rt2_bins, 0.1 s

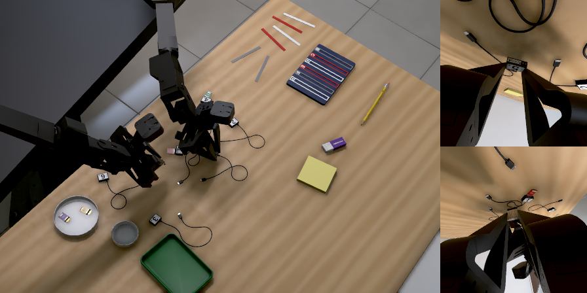R 456 -99 69, 32 64 -70, -89 45 0, 14. L 545 10 29, 60 4 -80, -20 97 -10, 24. Camera 875 -709 1279, -22 50 -84, 86 51 7

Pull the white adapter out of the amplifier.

0 124 118 129 132 128 126 240 127 126 126 133 123 125 201
